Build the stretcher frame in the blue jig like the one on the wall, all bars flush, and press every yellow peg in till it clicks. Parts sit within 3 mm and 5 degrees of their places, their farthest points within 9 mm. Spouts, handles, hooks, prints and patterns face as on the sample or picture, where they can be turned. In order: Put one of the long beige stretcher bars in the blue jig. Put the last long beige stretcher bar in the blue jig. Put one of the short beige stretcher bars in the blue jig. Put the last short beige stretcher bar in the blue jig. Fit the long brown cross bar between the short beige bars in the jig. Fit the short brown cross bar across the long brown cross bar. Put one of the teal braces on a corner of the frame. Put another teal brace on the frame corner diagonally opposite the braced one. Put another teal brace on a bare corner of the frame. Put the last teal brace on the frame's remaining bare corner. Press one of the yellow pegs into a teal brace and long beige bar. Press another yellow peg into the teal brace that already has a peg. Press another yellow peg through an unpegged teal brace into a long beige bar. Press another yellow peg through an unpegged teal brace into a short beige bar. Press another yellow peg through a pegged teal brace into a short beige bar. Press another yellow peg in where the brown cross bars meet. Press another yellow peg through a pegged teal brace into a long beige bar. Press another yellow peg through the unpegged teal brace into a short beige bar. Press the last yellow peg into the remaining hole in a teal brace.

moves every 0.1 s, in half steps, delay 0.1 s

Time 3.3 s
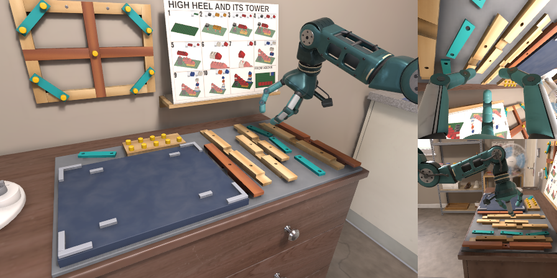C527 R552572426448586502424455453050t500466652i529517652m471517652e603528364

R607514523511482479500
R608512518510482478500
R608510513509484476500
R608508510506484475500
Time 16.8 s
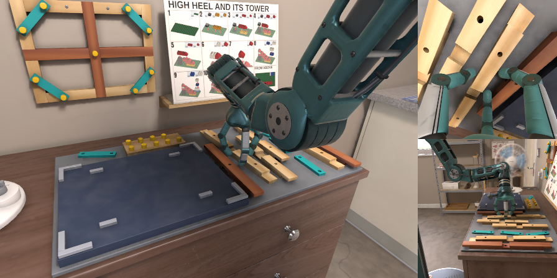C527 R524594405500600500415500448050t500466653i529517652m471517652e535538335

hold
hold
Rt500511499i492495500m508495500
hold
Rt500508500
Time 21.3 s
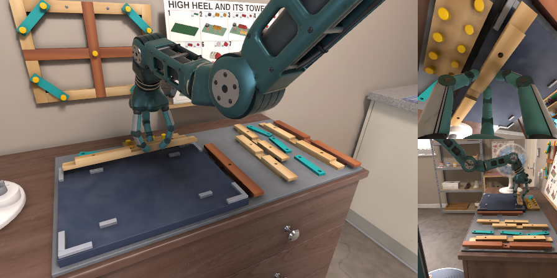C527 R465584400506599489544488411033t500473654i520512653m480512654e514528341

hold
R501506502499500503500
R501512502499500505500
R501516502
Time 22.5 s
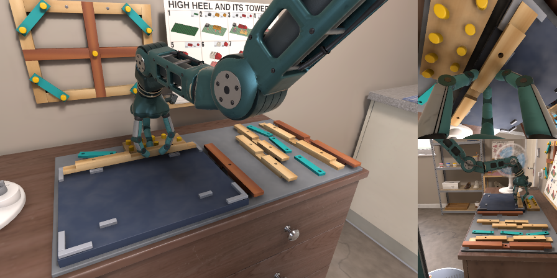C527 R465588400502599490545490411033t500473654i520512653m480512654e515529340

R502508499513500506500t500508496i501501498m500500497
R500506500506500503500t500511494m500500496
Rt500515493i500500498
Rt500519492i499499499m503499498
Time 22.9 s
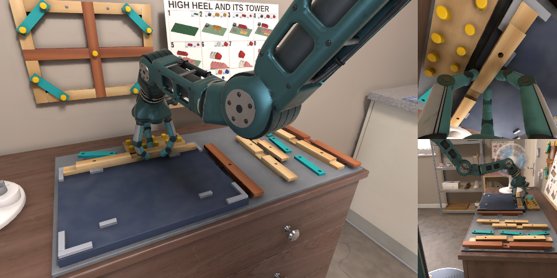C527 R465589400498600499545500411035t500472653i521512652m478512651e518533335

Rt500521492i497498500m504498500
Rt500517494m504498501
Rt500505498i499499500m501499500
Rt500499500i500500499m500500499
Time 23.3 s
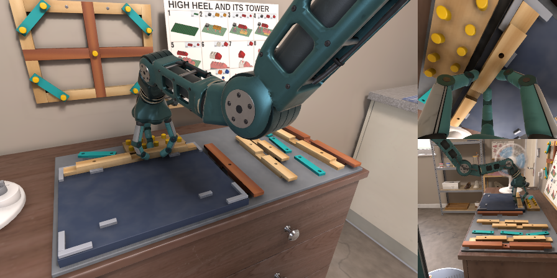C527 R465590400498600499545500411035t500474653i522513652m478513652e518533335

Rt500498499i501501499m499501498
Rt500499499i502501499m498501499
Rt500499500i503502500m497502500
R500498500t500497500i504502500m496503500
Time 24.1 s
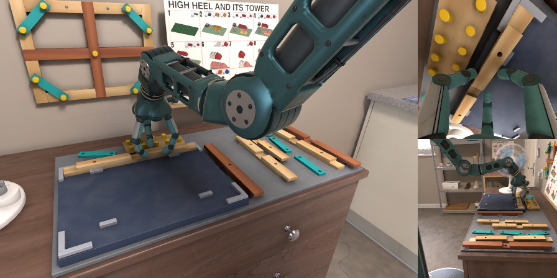C527 R466587400497600499543500410047t500468653i527516651m473516651e518533335

R573480517500528500500
R587492521499534498500m499501501
R595498523499536498500i501500500
R595500523501536497500
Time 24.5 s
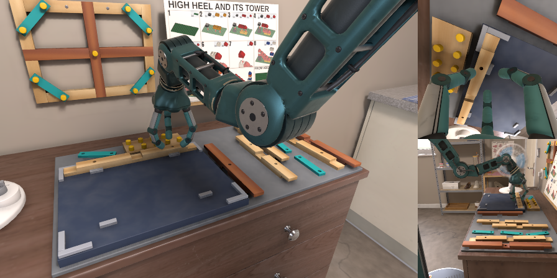C527 R479582403497600500526500404049t500467653i528516652m472516652e524536334

R592500522501538497500m499500501
R592502522499538498500
R590500523500538500500
R591500520499538498500
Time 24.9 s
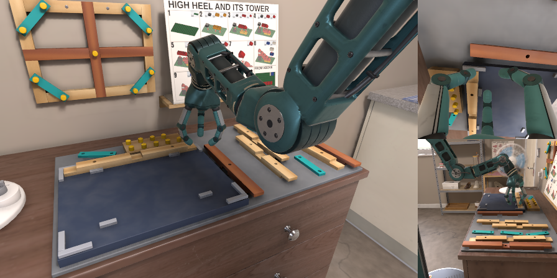C527 R499582408498600500500500400051t500467653i529517652m471517653e531538334

R590500523501538497500
R590500523501536497500
R590500523499536498500
R589500522499538498500
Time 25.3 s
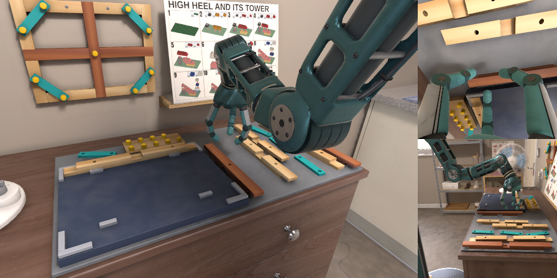C527 R518582413498600501473500404051t500467653i529517652m471517653e536539335

R589500522499538498500
R588500523502536499500
R590500523502538499500
R590500523499538498500
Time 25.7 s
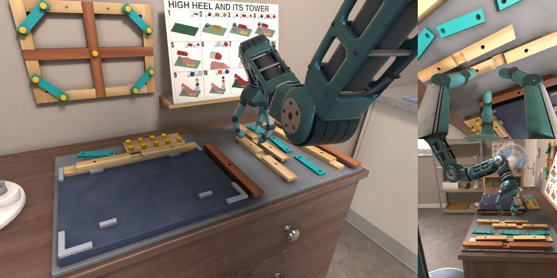C527 R537583417499600501448500415051t500467653i529517652m471517653e541538338

R592498522499538498500
R592500522499538498500
R590500523499536498500
R588502523499534498500
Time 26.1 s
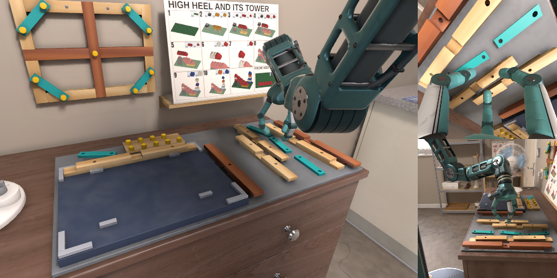C527 R556583422499600500426500432051t500467653i529517652m471517653e547535344

R576514518502528499500
R559524514502522499500
R535528507499514498500
R514526504
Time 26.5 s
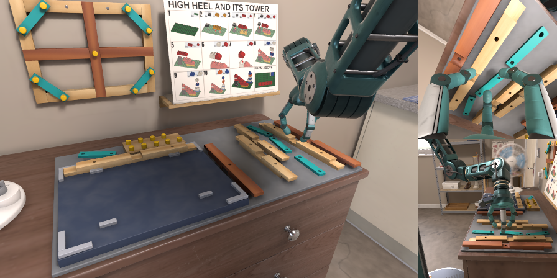C527 R572585425499600500414500449051t500467653i529517652m471517653e552531350

R503516501502502499500
hold
hold
R499506498
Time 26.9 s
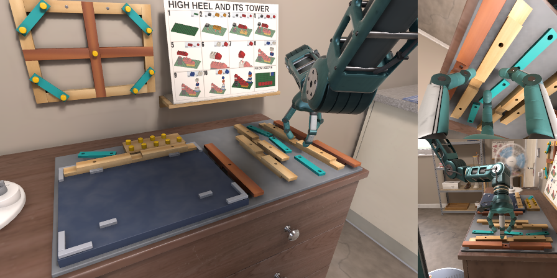C527 R574589426500600500412500452051t500467653i529517652m471517653e553530351

R499514498
R497516499497500499500
R497514499
R492508498500500500500
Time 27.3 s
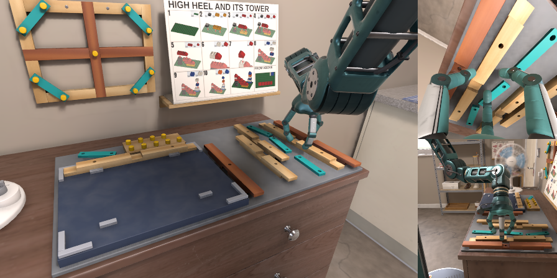C527 R574591426500600500412500452051t500467653i529517652m471517653e553530352

R486504492
R482500490
R482498490
R490490494
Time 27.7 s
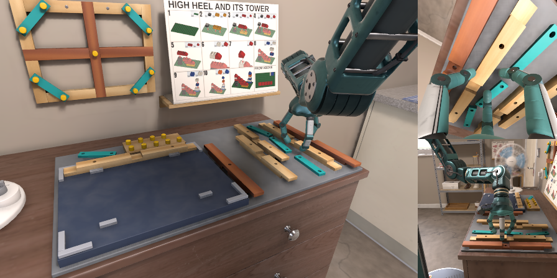C527 R572592425500600500412500452051t500466653i529517652m471517653e552531350

R499484498500502500500
R510484497500506500500
R517488493500510500500
R515494491500510500500
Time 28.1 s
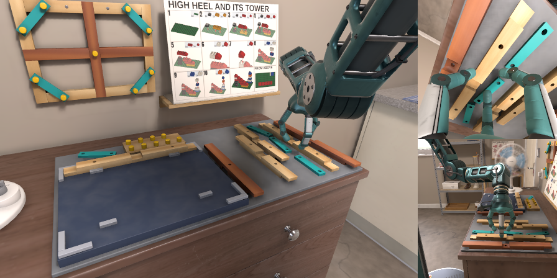C527 R571590424500600500411500454051t500466653i529517652m471517653e552532350

R510498494500506500500
R505500497
R502500499500502500500
hold
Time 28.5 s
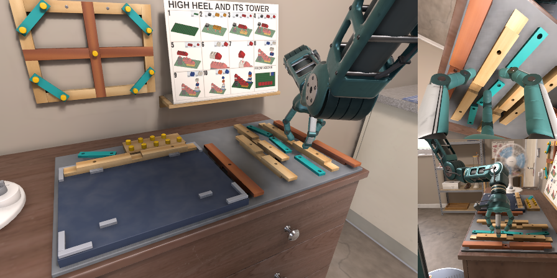C527 R574589422500600500409500458051t500466653i529517652m471517653e552532349

hold
R498510501
R497520499500498500500
R497526499
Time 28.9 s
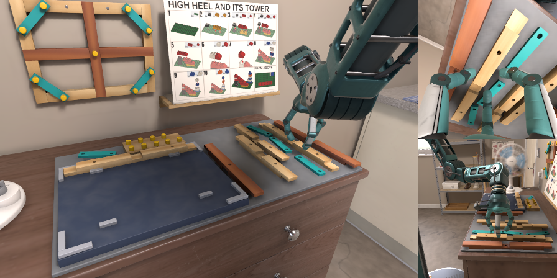C527 R574590422500600500409500459051t500466653i529517652m471517653e552532349

R497524499
R500514500
R500506500
hold
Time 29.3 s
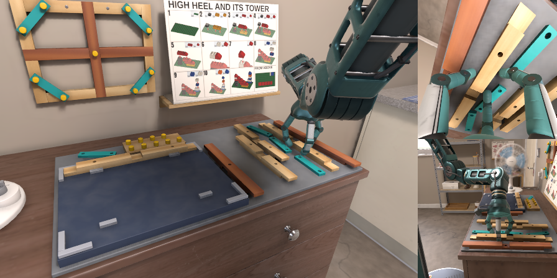C527 R573594422500600500409500458051t500466653i529517652m471517653e552532349

hold
Rt500510500i491495501m509495500
hold
Ri493496500
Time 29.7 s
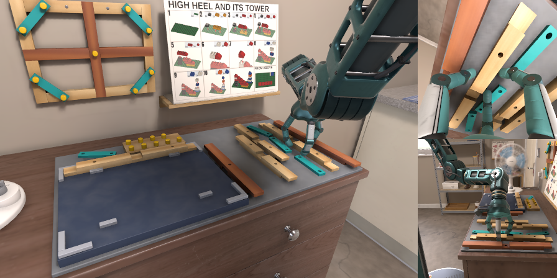C527 R573594422500600500409500458047t500468653i528516652m472516653e552532349

Rt500509499i494496499m505497499
Rt500512497i491495497m507496498
R500500500t500515496i488493496m509495497
Rt500517494i486492495m511493496
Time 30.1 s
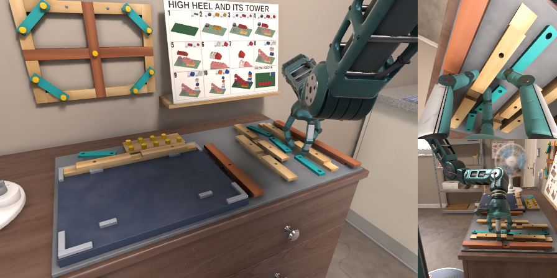C527 R573594422500600500409500458036t500473654i523513654m477513653e552532349

Rt500520492i485491493m513493495
Rt500522489i484491492m513492494
hold
hold
hold
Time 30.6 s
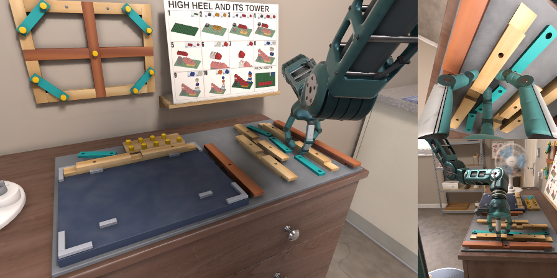C527 R573594422500600500409500458033t500473653i520512653m479512653e552532349

R500486500
R499470498
R495450496500498500500
R486440488500494500500
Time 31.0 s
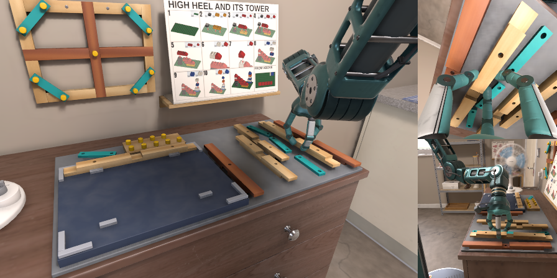C527 R573590422500600500409500458033t500473653i520512652m480512653e552532349

R463448464502486499500
R438470442501476497500
R422488427501468497500
R417496423501466497500
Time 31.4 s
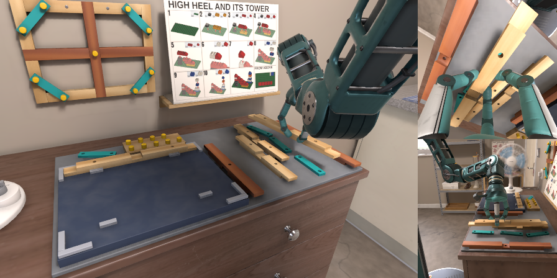C527 R564581414501600501415502447033t500473653i520512652m480512653e549537341

R419500422502464499500
R421500426502464499500
R423500429502462499500
R424500431502462499500
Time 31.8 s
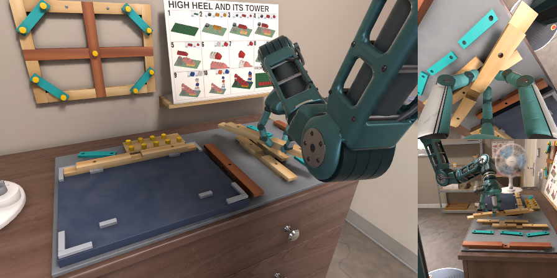C527 R547581398503600503432504427033t500473653i520512652m480512653e545544323

R428502433502462499500
R429502435502462499500
R434500439503462501500
R438500442501462502500
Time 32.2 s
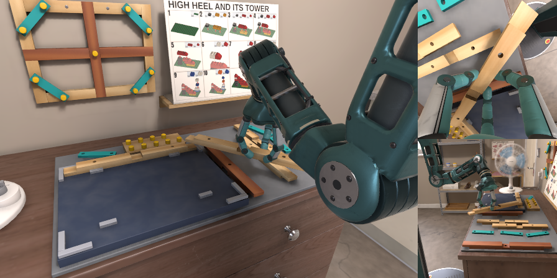C527 R532581384503600506455507411033t500473653i520512652m480512653e546546309

R439500443501462502500
R440500445502462499500
R441500444502464499500
R442500446501464502500
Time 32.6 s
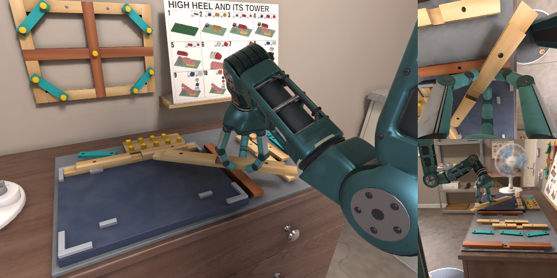C527 R519581373502600508481509402033t500473653i520512652m480512653e549547300

R443500447501462502500
R444500449501462502500
R447500450501462502500
R448500452501462502500
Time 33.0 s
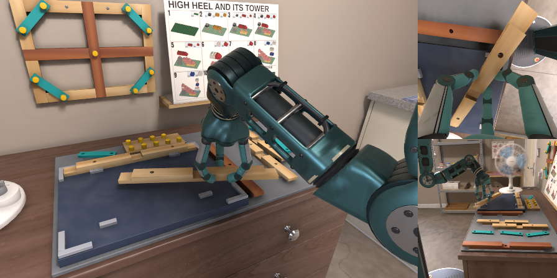C527 R507581362499599510508510401033t500473653i520512652m480512653e554546296

R448500452501464502500
R449500453501464502500
R458504460501470502500
R465508468501474502500
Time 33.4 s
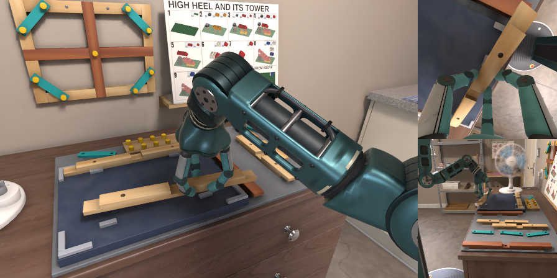C527 R496581352497599511534511407033t500473653i520511652m480512653e557546296

R477512477501482502500
R484514484501488502500
R493510492
hold
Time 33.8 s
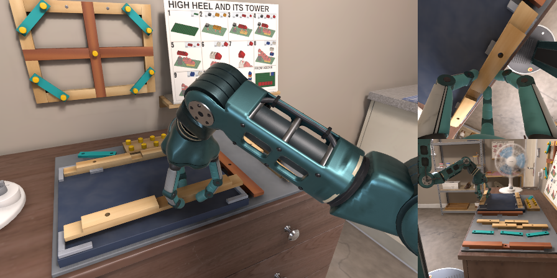C527 R491584348495599511545513411033t500473653i520511652m480512653e559546296

hold
hold
R501508502500500504500
R501516502500500507500
R502518499501500506500
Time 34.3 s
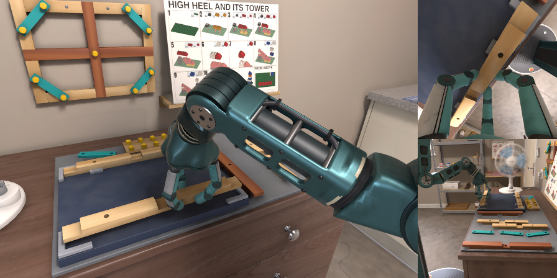C527 R491585348493599511544513411033t500473653i520511652m480512653e559546295

R502516499
R500512500
R500508500
R499504498
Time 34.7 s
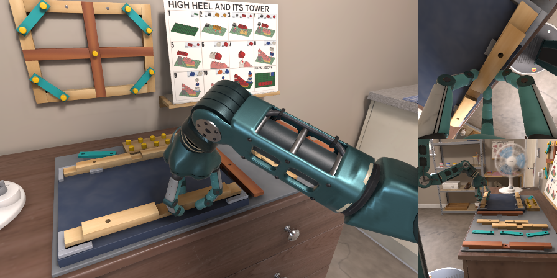C527 R491588348491599512544515411033t500473653i520511652m480512653e561545294

R501502497497500499500
R501502497492500498500
R498502501487500494500
R498504504486500492500
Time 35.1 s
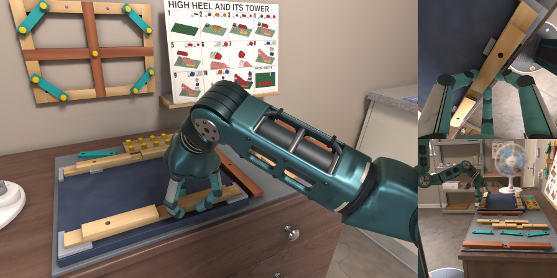C527 R491589347492599508544511411032t500473653i520511652m480512653e561546294

R499504503487500494500
R501502502492500495500
hold
hold
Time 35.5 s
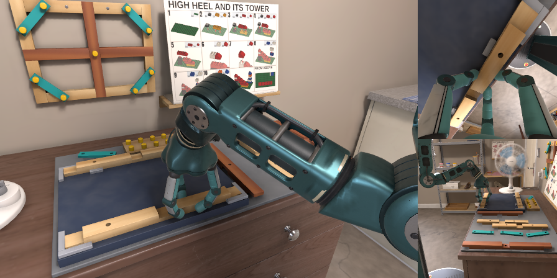C527 R491590348497600501544502410032t500473653i520511652m480512653e556546296

Rt500503499i501500500m500500499
R499500498t500501500m500500501
Rt500500499m499500500
Rt500500499
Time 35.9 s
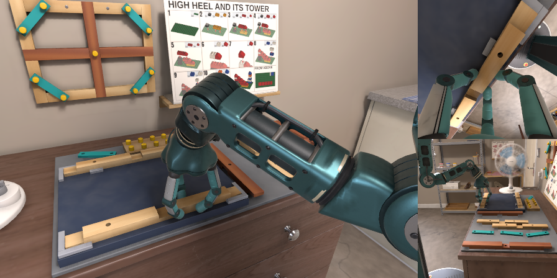C527 R491590347497600501544502410035t500471654i521512652m479512653e556546297

Rt500500499i501501500m499501500
R501498502t500499500i502501500m498501500
R502486503t500496500i506503500m494504500
R505474509500502500500t500494499i508505500m491505499
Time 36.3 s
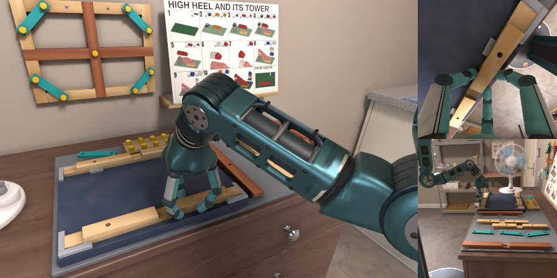C527 R491589347497600501544502410039t500469653i522513652m477513653e556546297

R512466528500508500500t500497499i506504500m494504499
R522466550500516500500t500500499m497502500
R535476575499522498500
R543490593499526498500
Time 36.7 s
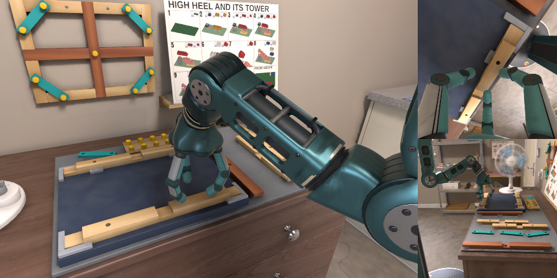C527 R495583355496600501537503407052t500465652i529517652m471517652e553547298

R547498603499528498500
R547500603500526500500
R548500604502524499500
R547500603501520497500
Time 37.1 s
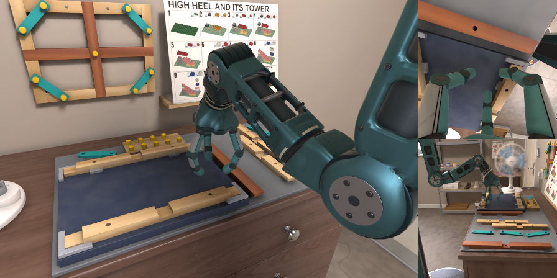C527 R505582376497600500519501402051t500466652i529517652m470517653e546547305

R548500604501518497500
R548500604501518497500
R547500603502516499500
R547500603502514499500
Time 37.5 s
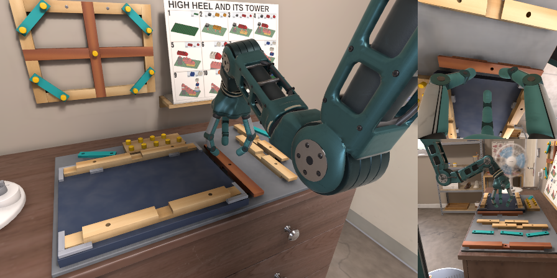C527 R515582397498600500506500400051t500466652i529517652m470517653e541544319

R548500604502512499500
R547498603501510497500
R547498603501508497500
R547498603502506499500
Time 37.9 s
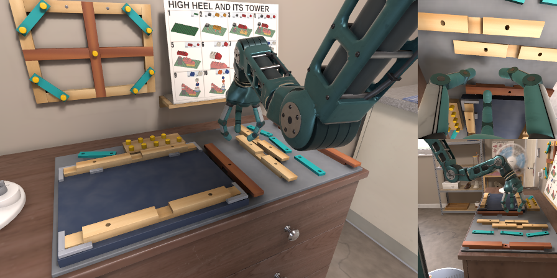C527 R525582419499600500497500400051t500466652i529517652m470517653e540539336

R546500601500506500500
R544502597500506500500
R537512583502504499500
R529522564
